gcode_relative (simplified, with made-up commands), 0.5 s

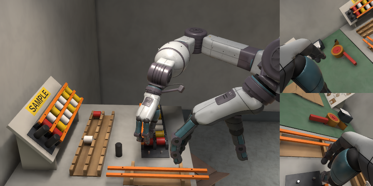R 663 -27 92, 1 2 -100, 51 86 2, 19, tips 22 38 153, 34 78 155, 9 77 155. L 520 398 335, 0 0 -100, -100 0 0, 119, tips 22 14 152, 30 -130 154, 6 -130 154. Base. Camera 654 929 726, 4 -91 -42, -100 -4 0

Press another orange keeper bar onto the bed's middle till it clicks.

T1 G91 G1 X-11.8 Y100.7 Z-6.7 A0.4 B-0.5 C23.8 S19.2
